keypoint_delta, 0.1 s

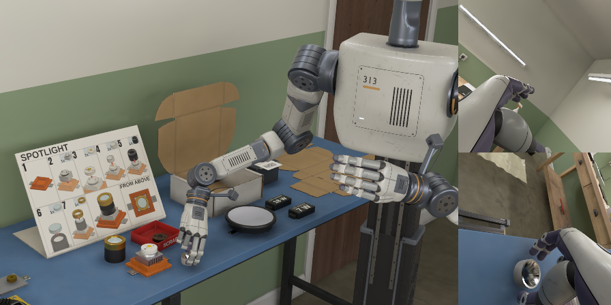R -62 1020 1879, -27 96 -4, 16 0 -99, 58, tips 15 11 124, 24 83 125, 6 83 125, -10 40 66, -21 39 59. L 232 521 1340, -97 -10 24, 19 39 90, 96, tips 15 12 123, 21 -106 124, 4 -106 125, -13 -107 122, -28 -104 102. Base. Camera 1043, 2 35 93, 100 -4 0

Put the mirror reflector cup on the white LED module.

R500504500500500501500500501t500500500i500501500m500501500r500500500l500500500 L500500500 B500500500
